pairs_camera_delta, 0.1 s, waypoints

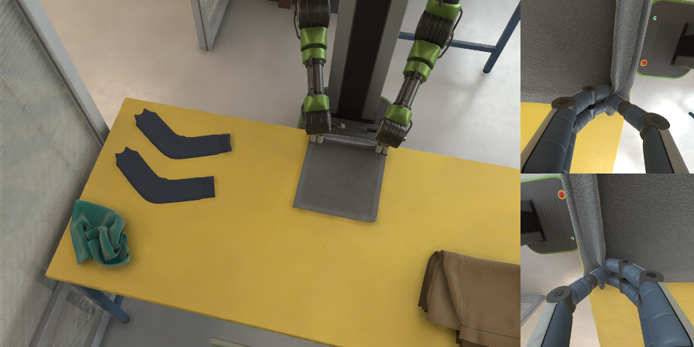R 204 -127 1765, 5 42 91, -23 89 -39, 0, tips 0 -7 145, 12 5 146, -12 5 146. L 419 -87 1734, 4 43 90, 22 -88 41, 0, tips 0 8 144, 12 -4 146, -12 -5 146. Base. Camera 2328, -3 -47 -88

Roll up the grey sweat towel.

R: position x=+0 y=+2 z=+0 rotation rx=-0.8 ry=-0.2 rz=+0.1 grip=+12 thumb thumb_x=+0 thumb_y=-11 thumb_z=+0 index index_x=+0 index_y=+13 index_z=+0 middle middle_x=+0 middle_y=+13 middle_z=+0 | L: position x=-1 y=+3 z=+0 grip=+12 thumb thumb_x=+0 thumb_y=+11 thumb_z=+0 index index_x=+0 index_y=-14 index_z=+0 middle middle_x=+0 middle_y=-13 middle_z=+0 | base forward=+1 left=-1 turn_left=+0.0
